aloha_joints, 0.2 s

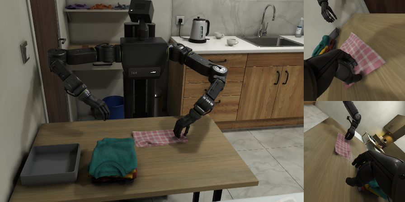R joints 100 67 -106 94 130 -52 -57, 524 -266 887, 6 13 -99, 37 92 14, 39, tips 12 14 104, 18 65 105, 3 65 105, -11 66 102, -24 68 92. L joints 73 41 -86 79 113 -57 -61, 547 125 774, 0 -4 -100, -5 100 -4, 26, tips 13 -20 105, 18 -59 105, 3 -59 105, -11 -60 102, -23 -61 92. Torso joints 609. Base. Camera 1656 -239 1489, -89 17 -42, 17 98 2
[1.275, 0.711, -1.494, 1.383, 1.969, -0.998, -1.062, 0.32, 0.013, -0.020, 0.105, 0.018, -0.059, 0.105, 0.003, -0.059, 0.105, -0.011, -0.060, 0.102, -0.023, -0.061, 0.092, 1.743, 1.167, -1.857, 1.634, 2.268, -0.906, -0.996, 0.49, 0.012, 0.014, 0.104, 0.018, 0.065, 0.105, 0.003, 0.065, 0.105, -0.011, 0.066, 0.102, -0.024, 0.068, 0.092, 0.609, 0.000, 0.000, 0.000]

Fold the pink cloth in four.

[1.267, 0.708, -1.494, 1.379, 1.970, -0.993, -1.068, 0.29, 0.013, -0.023, 0.105, 0.018, -0.057, 0.105, 0.003, -0.060, 0.105, -0.011, -0.055, 0.102, -0.023, -0.056, 0.092, 1.743, 1.165, -1.856, 1.632, 2.268, -0.906, -0.995, 0.48, 0.013, 0.014, 0.104, 0.018, 0.065, 0.105, 0.003, 0.065, 0.105, -0.011, 0.065, 0.102, -0.024, 0.067, 0.092, 0.609, 0.000, 0.000, 0.000]
